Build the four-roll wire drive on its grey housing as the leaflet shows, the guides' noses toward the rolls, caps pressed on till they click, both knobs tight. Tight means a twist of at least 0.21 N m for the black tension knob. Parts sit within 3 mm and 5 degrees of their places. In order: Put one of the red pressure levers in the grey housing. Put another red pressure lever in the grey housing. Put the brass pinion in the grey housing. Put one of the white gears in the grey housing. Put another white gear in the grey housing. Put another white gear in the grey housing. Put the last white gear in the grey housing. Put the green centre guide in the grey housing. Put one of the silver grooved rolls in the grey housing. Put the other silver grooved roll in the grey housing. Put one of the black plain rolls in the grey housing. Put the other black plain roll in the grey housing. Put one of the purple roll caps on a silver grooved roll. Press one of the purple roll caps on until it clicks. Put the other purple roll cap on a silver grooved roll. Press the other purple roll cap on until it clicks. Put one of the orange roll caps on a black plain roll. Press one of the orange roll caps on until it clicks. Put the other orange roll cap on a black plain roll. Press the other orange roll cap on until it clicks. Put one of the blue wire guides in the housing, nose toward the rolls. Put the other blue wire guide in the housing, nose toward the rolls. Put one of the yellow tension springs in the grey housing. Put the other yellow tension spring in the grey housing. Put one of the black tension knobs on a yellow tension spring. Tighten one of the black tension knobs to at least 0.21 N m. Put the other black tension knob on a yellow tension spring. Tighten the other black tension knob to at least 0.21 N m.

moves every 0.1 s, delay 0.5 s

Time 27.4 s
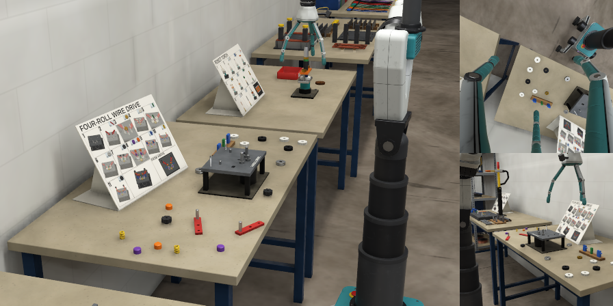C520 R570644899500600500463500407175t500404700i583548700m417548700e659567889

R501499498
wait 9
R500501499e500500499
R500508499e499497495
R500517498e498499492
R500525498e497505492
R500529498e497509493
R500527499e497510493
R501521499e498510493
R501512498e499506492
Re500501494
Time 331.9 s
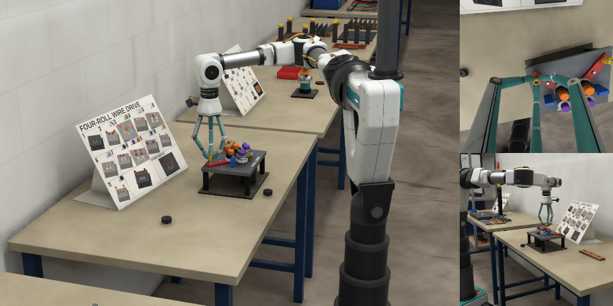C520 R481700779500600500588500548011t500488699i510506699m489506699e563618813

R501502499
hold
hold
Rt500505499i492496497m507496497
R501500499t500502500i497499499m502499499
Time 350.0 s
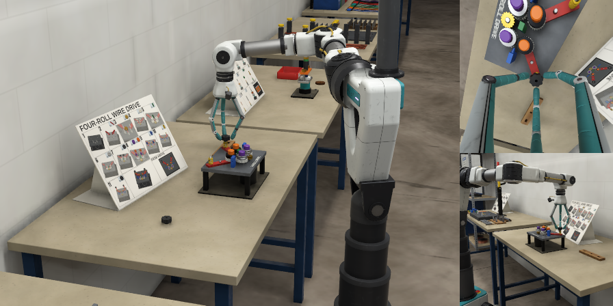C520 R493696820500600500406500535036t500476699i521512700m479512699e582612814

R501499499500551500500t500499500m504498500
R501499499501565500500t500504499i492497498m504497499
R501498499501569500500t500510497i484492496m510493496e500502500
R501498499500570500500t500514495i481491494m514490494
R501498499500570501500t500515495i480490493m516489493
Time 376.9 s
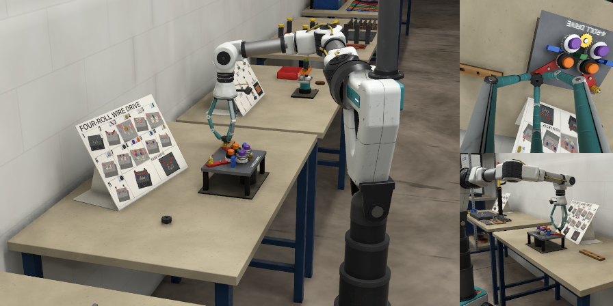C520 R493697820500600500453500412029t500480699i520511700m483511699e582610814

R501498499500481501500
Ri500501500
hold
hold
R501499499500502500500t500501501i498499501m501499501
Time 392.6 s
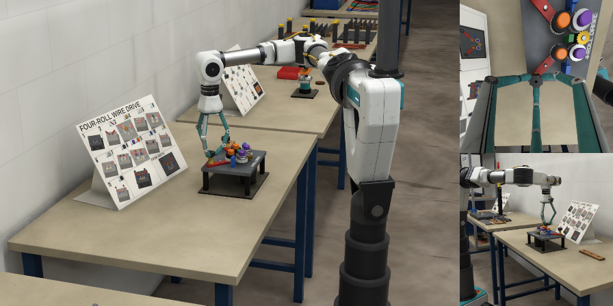C520 R481697779499600500557500418024t500481699i516509699m484509699e563617813

R501499499500563500500t500510497i486493495m513491495
R501499499500544500500t500511497i485492495m514490495
R501499499500522500500t500510497i487493495m513491495
hold
hold
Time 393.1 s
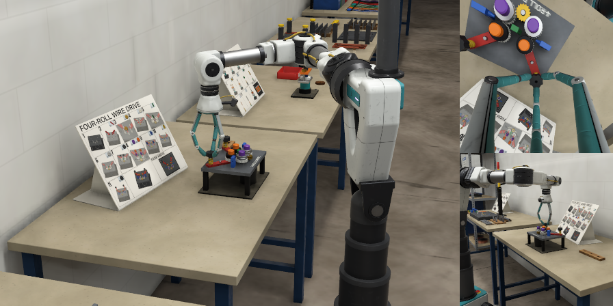C520 R481697779499600500458500409024t500481699i516509699m484509699e563617813

hold
R501498499500498500500t500508498i490495497m510493497
R501498499500492500500t500503499i497498499m503498499
R501498499500473500500t500499500i501500500m499500500
R501498499500453500500t500499500i501500500m499501500
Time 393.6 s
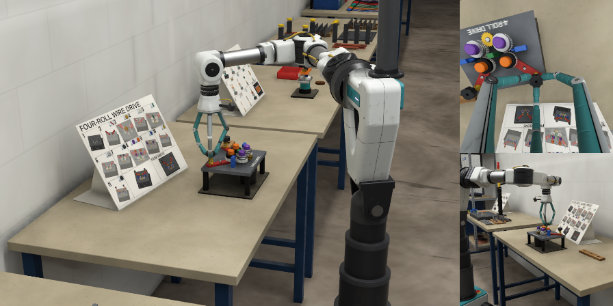C520 R481697779499600500414499448024t500481699i516509699m484509699e563617813

R501498499501440500500t500498500i502500500m499501500
R501498499501435500500t500498500i502501500m499502500
R502499499500434500500t500498500i502500500m499501500
R502499499500434500500i502501500m497502500
R501498499500434501500
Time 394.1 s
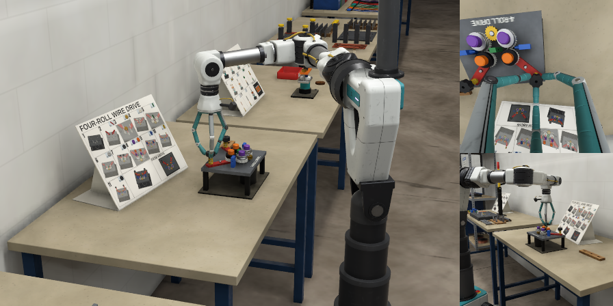C520 R481697779500600500426499432027t500480699i517510699m482509700e563617813

R501498499500434501500t500499501
R501498499501434500500
R501499499501434500500i501501500
R501499499501434500500
R501499499500434500500
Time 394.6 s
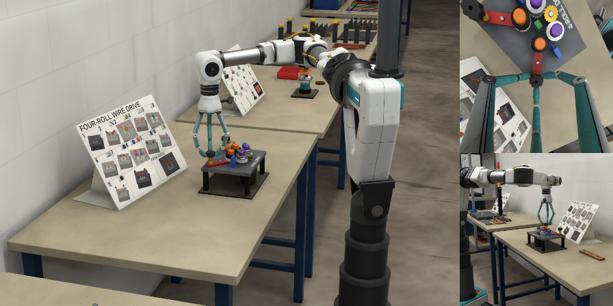C520 R481697779500600500518500402033t500477699i520511699m480512700e563617813

R501498499500434500500
R501498499500434500500
R501499499500434501500t500499500
R501499499500434501500
R501498499500434501500
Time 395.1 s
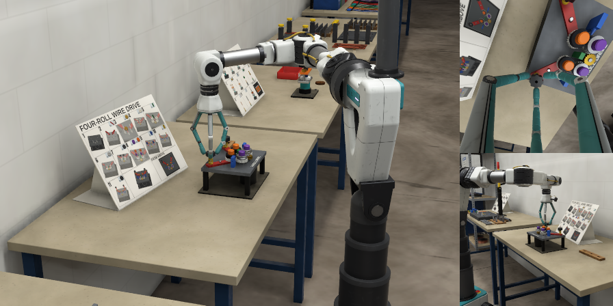C520 R481697779500600500594500465036t500476700i521512699m479512700e563617813

R501498498500434500500
R501498498501434500500
R501499499501434500500
R501499499500434500500
R502499499500434500500
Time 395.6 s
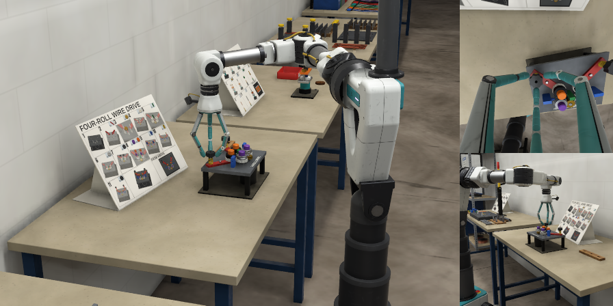C520 R481697779500600500578501563037t500475700i521512699m479512700e563617813

R501498499500434500500
R501498499500434500500
R501498499500434500500
R501499499500434500500
R501499499500434501500
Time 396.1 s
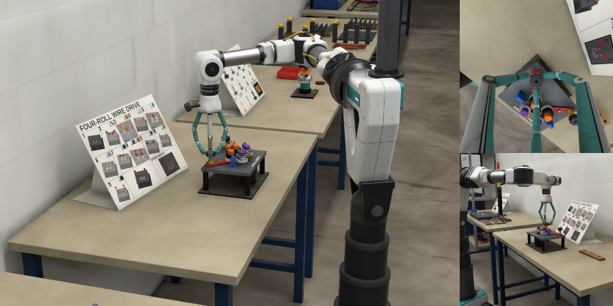C520 R481697779500600500486500599037t500475700i521512699m479512700e563617813

R501499499500437501500
R501498499501457500500
R501498499501478500500
hold
R501499499500499500500
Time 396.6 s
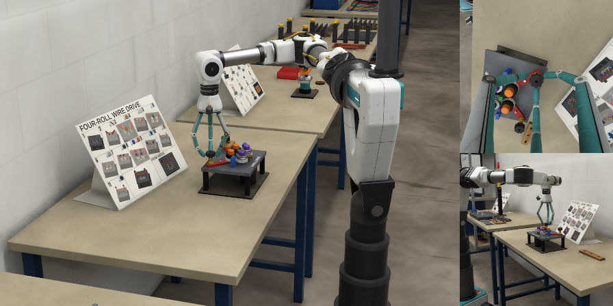C520 R481697779500600500408500539037t500475700i521512699m479512700e563617813

hold
Rt500504500i498499500m503499500
R501499499500502500500t500506500i496498500m505497500
R501498499500504500500t500506500
R501498499500507500500t500506500i496498501m504497500
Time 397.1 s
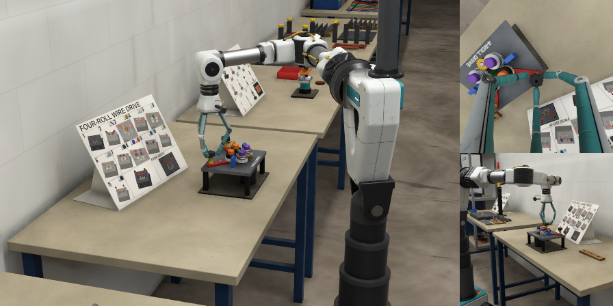C520 R481697779499600500400499491037t500475700i521512699m479512700e563617813

R501498498500512500500t500501500i496498501m501500500
R501499498500531500500t500504499i497498499m504498499
R501499498500551500500t500511496i489494495m512492495
R501499499500565500500t500514495i486492494m516490494
R501498499500569500500
R501498499500570500500t500513496i485492495m515489494
